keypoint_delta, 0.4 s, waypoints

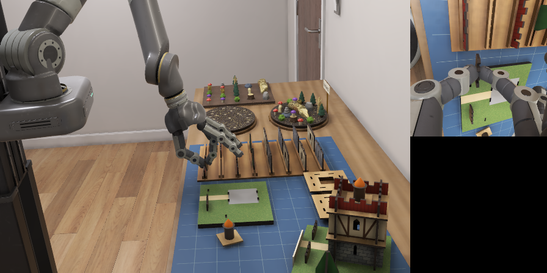R -44 538 1176, 32 95 0, 95 -32 -3, 0, tips 0 -12 175, 30 98 175, 0 8 178, -30 98 175. Base. Camera 624, -3 37 93, 100 8 0

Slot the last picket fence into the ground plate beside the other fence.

R493526442517495498516493498t500519490i500497501m500469482r500498501 B500500500
